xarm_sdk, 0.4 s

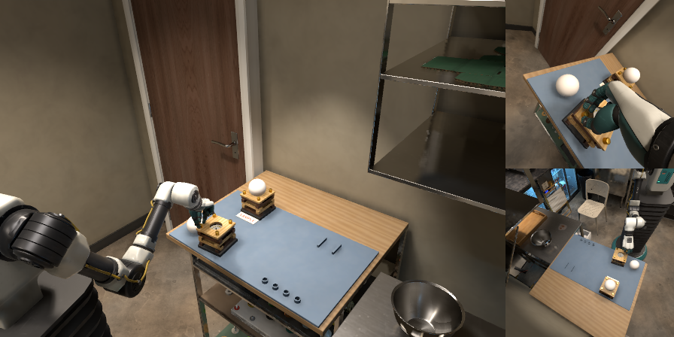R 570 -215 126, 0 0 -100, 99 11 0, 14, tips 15 32 125, 24 61 125, 7 61 125, -10 40 66, -21 39 58. Base. Camera -408 -855 983, 81 34 -48, 37 -93 -5
arm.set_servo_cartesian([569.8, -214.6, 126.4, 179.7, -0.1, 96.5])
arm.set_gripper_position(123)
arm.move_thumb(15.0, 32.1, 124.7)
arm.move_index(24.1, 60.7, 125.2)
arm.move_middle(6.5, 61.3, 125.5)
arm.move_ring(-10.1, 40.2, 65.6)
arm.move_little(-21.4, 38.8, 58.2)
base.move(0.0, 0.0, 0.0)

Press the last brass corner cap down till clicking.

arm.set_servo_cartesian([569.2, -214.3, 131.7, 179.8, -0.1, 96.5])
arm.set_gripper_position(1)
arm.move_thumb(15.0, 42.1, 124.8)
arm.move_index(23.7, 51.8, 125.4)
arm.move_middle(6.5, 51.2, 125.6)
arm.move_ring(-10.2, 40.2, 65.1)
arm.move_little(-21.3, 38.8, 59.1)
base.move(0.0, -0.1, 0.0)
